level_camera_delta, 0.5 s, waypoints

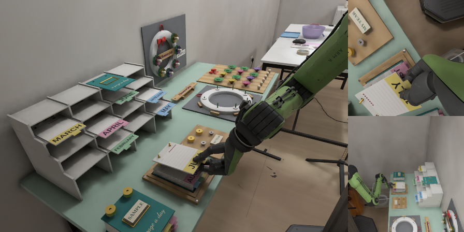R 46 445 464, -91 36 21, 36 93 -2, 0, tips 16 42 123, 23 54 125, 6 53 125, -10 43 55. Base. Camera 518, -3 53 85, 100 5 0

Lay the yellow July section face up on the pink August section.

R500512500500500500500t508550460i493469481m497471478r500500500 B500500500
